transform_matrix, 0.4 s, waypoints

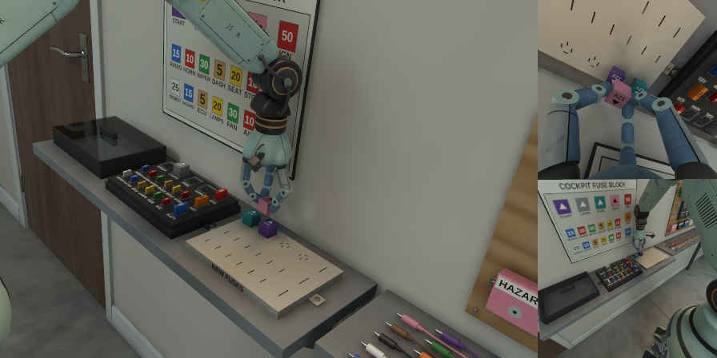R 461 -307 87, 0 0 -100, 27 96 0, 16, tips 0 -32 145, 1 6 143, -9 6 141. Base. Camera -297 -698 552, 80 40 -44, 49 -86 11
matrix: -0.963 0.270 -0.001 0.461 0.270 0.963 -0.005 -0.307 0.000 -0.005 -1.000 0.087; gripper: 0.016; thumb: 0.000 -0.032 0.145; index: 0.001 0.006 0.143; middle: -0.009 0.006 0.141
base: 0.000 0.000 0.000

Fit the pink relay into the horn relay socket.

matrix: -0.963 0.270 -0.002 0.499 0.270 0.963 -0.002 -0.161 0.001 -0.003 -1.000 0.092; gripper: 0.024; thumb: 0.000 0.004 0.127; index: -0.030 -0.017 0.106; middle: 0.019 -0.011 0.116
